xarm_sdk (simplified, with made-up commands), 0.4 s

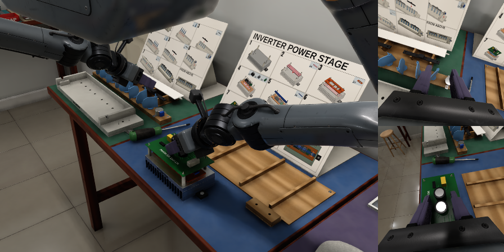R 244 116 95, 12 76 -64, 99 -15 0, 44. L 394 420 128, 77 0 -64, 0 -100 0, 42. Base. Camera -281 -431 601, 62 60 -51, 70 -72 -1
right.set_servo_cartesian([244.1, 116.3, 94.9, 179.9, -49.9, 81.2])
right.set_gripper_position(399)
left.set_servo_cartesian([393.7, 420.0, 127.7, -179.7, -50.1, -0.4])
left.set_gripper_position(384)
base.move(0.0, 0.0, 0.0)

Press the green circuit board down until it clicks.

right.set_servo_cartesian([244.4, 116.8, 94.2, 179.9, -49.9, 81.2])
right.set_gripper_position(38)
left.set_servo_cartesian([393.8, 420.3, 127.5, -179.8, -50.2, -0.4])
base.move(0.0, 0.1, 0.0)
